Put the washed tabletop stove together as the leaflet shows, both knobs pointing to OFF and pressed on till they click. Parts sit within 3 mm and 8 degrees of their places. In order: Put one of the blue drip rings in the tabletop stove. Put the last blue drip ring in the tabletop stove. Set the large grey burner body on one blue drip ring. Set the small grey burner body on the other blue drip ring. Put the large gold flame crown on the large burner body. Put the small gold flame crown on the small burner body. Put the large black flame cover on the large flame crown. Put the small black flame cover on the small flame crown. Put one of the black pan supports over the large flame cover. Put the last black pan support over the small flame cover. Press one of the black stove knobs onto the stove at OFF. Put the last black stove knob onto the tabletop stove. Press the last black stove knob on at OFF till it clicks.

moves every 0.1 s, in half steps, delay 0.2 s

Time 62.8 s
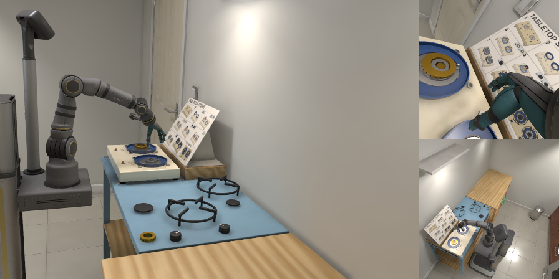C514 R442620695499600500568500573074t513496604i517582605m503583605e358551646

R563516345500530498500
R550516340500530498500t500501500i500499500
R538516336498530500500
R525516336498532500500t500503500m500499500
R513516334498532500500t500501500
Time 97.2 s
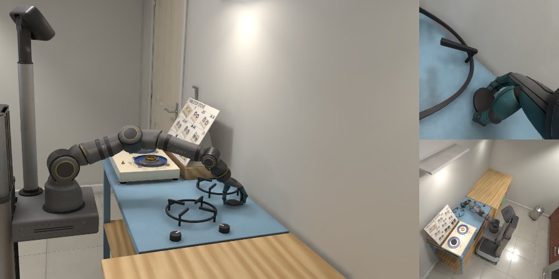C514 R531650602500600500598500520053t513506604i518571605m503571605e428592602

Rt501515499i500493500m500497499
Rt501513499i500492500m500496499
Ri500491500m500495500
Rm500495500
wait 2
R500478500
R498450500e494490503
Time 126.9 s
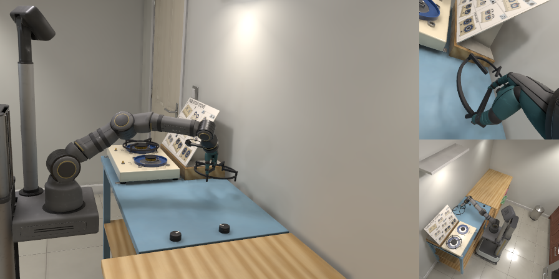C514 R504619620500600499539501592041t513504605i514576606m505538553e417574603

R359454475e360404481
R366476484502500502500e365418462
R379488492e378432432
R394492506e395440383
R412494544502498502500
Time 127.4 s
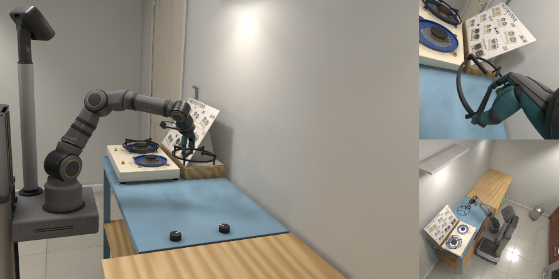C514 R477606617501600500540499592041t513503605i514576606m505538553e389555599

R428492586
R437490619
R435488629
R413490619504500499500
R392494600
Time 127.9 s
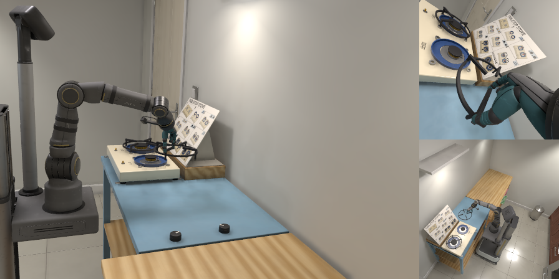C514 R460605631500600500539500592041t513503605i514576606m505538553e379550577

R380502585
R380516577
R402546576504500499500
R432570569t503532495i500469496
R463576548
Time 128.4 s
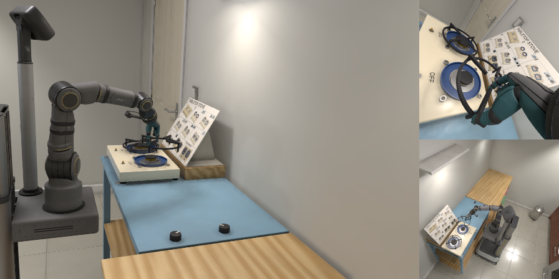C514 R438607651501600501540499592041t513503605i514576606m505538553e377550569

R484564527
R495540509
hold
hold
hold
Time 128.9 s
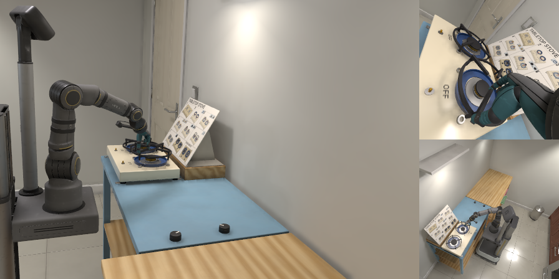C514 R431620660501600502540498592041t515503605i511576606m505538553e377550575

hold
Rt500532495i504470497
hold
hold
hold
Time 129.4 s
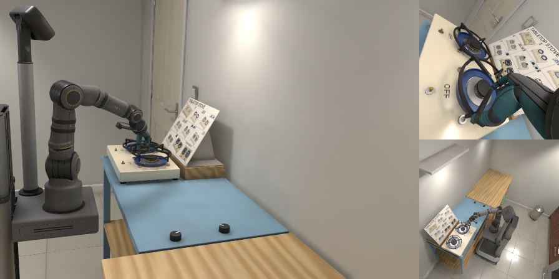C514 R431620660501600502540498592041t515503605i512576606m505538553e377550575

R504510497501496496500
R503522495501492494500
R503528495501492494500
R502524498
R502518500
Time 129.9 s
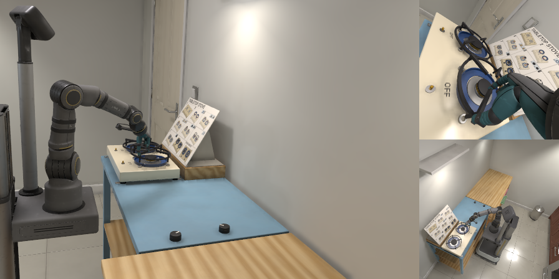C514 R431622659503600501537498593041t513503605i513576606m505538553e377550575

R502514500
R502510498
hold
Rt499532495
hold
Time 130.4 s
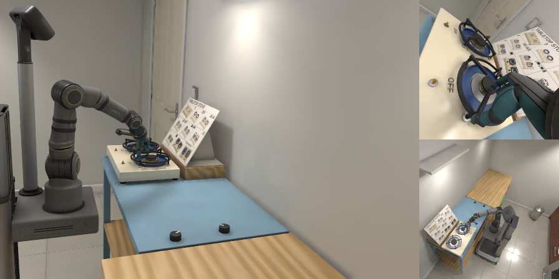C514 R431626659504600502536497593041t514503605i513576606m505538553e378550577

hold
R502500500500500500500t500516499i501484500
Rt501500500i501500500
Rt500499500i500501500
Rt500499500i500502500
Rt500499500i500502500
Rt500498500i500502500
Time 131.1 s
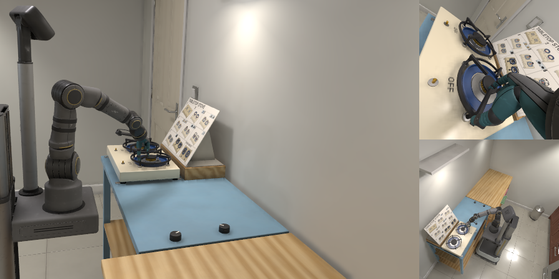C514 R431627659504600501536497593046t514500604i513580606m505538553e378550577

Rt500490499i500507499m500499504
Rt499489499i500508499m500500505
Rt499492499m500500505
Ri500503499m500500505
Rm500499504
Rm500499504
R502488498
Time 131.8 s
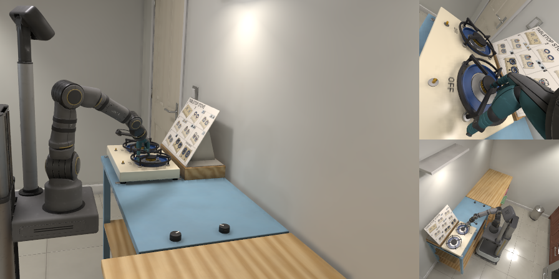C514 R431627659504600502536497593060t513489603i513587604m505537559e378550577

R502468498
R503438493t500501500
R508406485500504500500
R530408469500510500500i500499500
R569438447500522500500
